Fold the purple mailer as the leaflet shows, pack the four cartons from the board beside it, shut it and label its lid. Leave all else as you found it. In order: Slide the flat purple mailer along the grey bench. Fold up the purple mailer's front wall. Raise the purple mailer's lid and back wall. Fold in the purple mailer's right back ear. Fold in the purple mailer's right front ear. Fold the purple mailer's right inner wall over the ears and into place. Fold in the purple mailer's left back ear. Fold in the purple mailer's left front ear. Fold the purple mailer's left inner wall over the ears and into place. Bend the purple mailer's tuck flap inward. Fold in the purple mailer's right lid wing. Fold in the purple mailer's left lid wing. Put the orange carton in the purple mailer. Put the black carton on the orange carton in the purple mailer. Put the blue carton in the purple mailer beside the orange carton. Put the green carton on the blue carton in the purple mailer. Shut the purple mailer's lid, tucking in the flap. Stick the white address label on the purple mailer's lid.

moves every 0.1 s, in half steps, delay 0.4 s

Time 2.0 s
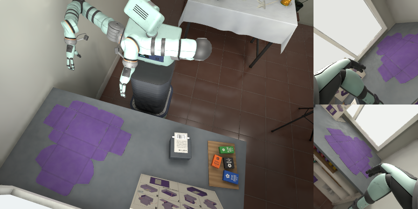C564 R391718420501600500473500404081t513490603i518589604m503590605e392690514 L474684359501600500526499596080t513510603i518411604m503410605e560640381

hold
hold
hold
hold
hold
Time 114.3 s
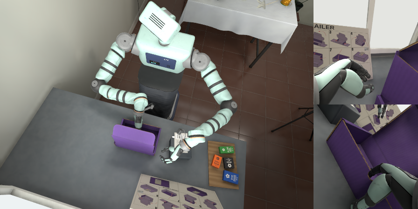C564 R487761333485599498496498400069t512497604i519573608m504585605e428730389 L526734287425564515520500598021t512477603i518444605m503443605e618719353

R350482519506494455500e422516633 L610518496512446474500
R378486478526486459500e470490551 L601514497511444476500
R411488435544476463500e514472456 L590516499509444476500
R435488416542476473500e538464410 L569516498508452478500
R444490415532482484500e552460400 L552512498506460483500
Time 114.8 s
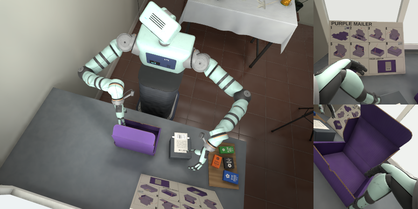C564 R465740340520598496494497400078t513493604i518582606m504585605e405726410 L562739282432573497489494599066t512500604i518422605m503422605e636709366

R447490420525484490500 L542506503506464485500
R484498430515488495500 L545506506507460481500
R538516439504496501500 L553510507510452478500
R570528449498502506500 L559514507511446476500
R579530461 L559514507509444476500
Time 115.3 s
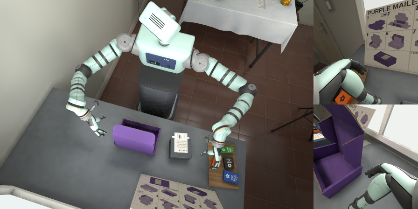C564 R441737325546583531515527405079t513493604i518584606m504585605e407719403 L584743281454586477445492583067t512501605i518421605m503421605e639702370

R559522475499500502500 L540510507507458481500
R526510493 L516502504504480491500
L501498503
hold
hold
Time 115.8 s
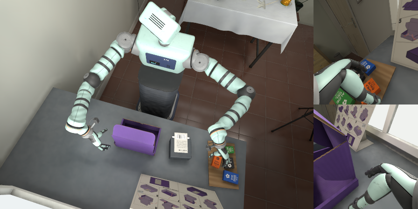C564 R450741309547580538520533408079t513493604i518584606m504585605e424714386 L600747282484594470413500549067t512501605i518421605m503421605e635703365

hold
hold
R499498504
hold
R498498506
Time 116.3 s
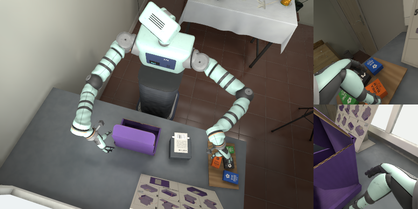C564 R453743307546580538520533408079t513493604i518584606m504585605e426715384 L603748283490595471409503542067t512501605i518421605m503421605e634704363

hold
hold
L508526507
L515554512
L512556509
L504544506
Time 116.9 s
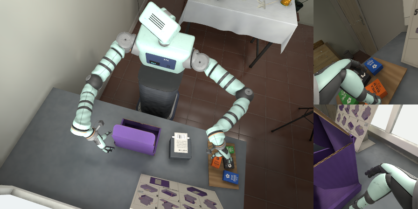C564 R453743307546580538520533408079t513493604i518584606m504585605e426715385 L603748283490595471409503542067t512501605i518421605m503421605e634704363

L499530504
L499518504
L499510502
L499506502m500499500
L499506502
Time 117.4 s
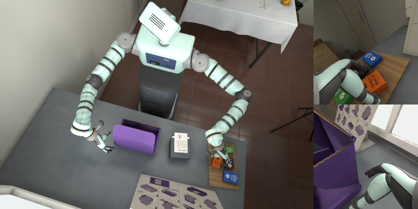C564 R453743307546580538520533408079t513493604i518584606m504585605e426715385 L605761284490595471409503542067t512501605i518421605m503421605e635708365

hold
Lm499501500
hold
hold
L501498503t500495500i500505500m500505500
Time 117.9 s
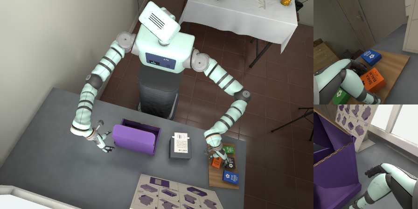C564 R453743308546580538520533408079t513493604i518584606m504585605e426715385 L605762284491595470409504542068t512501605i518421605m504420605e634710364

hold
Li500505500m500505500
Lt500496500i500505500m500505500
Lt500495500i500505500m500505500
Li500505500m500505500
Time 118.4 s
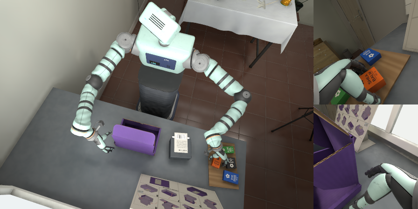C564 R453743307546580538520533408079t513493604i518584606m504585605e426715385 L605764284490595471409503542063t512499605i518423605m503423605e634710364

Lt500496500i500505500m500505500
Lt500496500i500505500m500505500
Lt500496500i500505500m500505500
Lt500496500i500505500m500505500
Lt500496500i500505500m500505500
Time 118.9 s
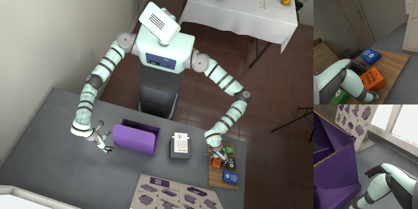C564 R453743307546580538520533408079t513493604i518584606m504585605e426715385 L605764284490595471409503542050t512493605i518431605m503430605e635710365

Lt500501500i501500500m500505500
Lt500499500i500501500m500500499
Lt501494499i500503499m500500499
Lt501488499i499506499m500501499
Lt501488499i500507499m500503500
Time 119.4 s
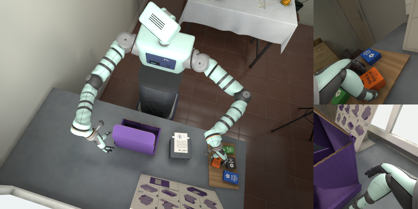C564 R453743307546580538520533408079t513493604i518584606m504585605e426715385 L605763284490595471409503542040t512489605i518437605m504437605e635710365

Lt500488499i500508499m500504500
Lm500505500
Lm500505499
hold
hold
hold
